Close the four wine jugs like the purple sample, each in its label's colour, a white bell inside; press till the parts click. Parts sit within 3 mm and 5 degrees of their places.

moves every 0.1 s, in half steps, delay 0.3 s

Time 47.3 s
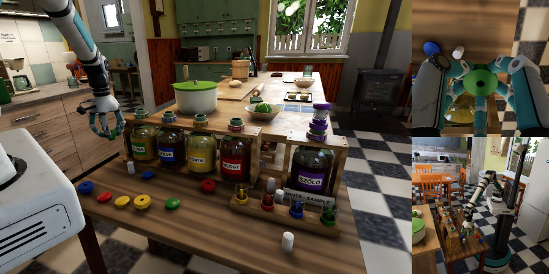C523 R407573453500600500479500598041t500471645i528492645m516524645r483522645l473491645e415448373

R549418552
R558430558i451514455r532458451l547517455
R558448558
R556462553
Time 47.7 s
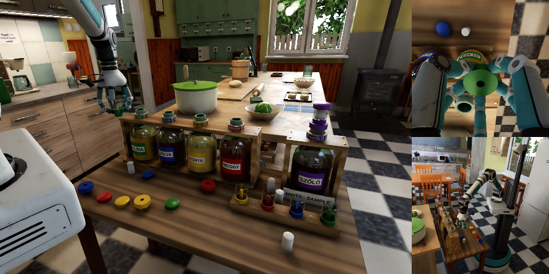C523 R415552463500600500479500598041t500471645i528492645m516524645r483522645l473491645e419445370

R544474539
R530484526
R517492512
hold
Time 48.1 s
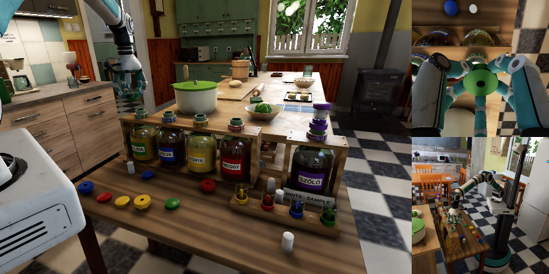C523 R427542476500600500479500598041t500471645i528491645m517524646r484523645l473492645e424451376

hold
hold
R499518497
R499542497
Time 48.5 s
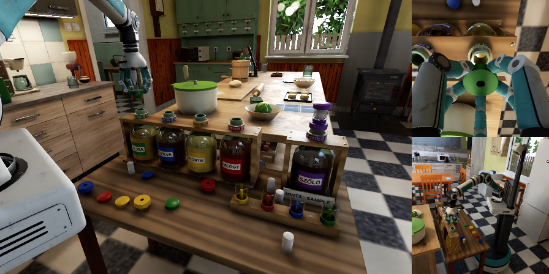C523 R431541478500600500479500598041t500471645i528491645m517524646r484523645l473492645e426455379

R500552496
R500546496
R502536496
R502528496
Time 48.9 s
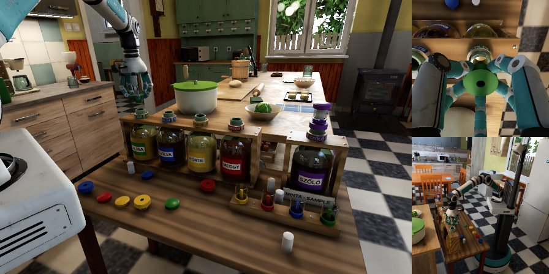C523 R430547478500600500479500598041t500471645i528491645m517524646r484523645l473492645e426456380

R499520497
R499520497
R499524497
R502526496
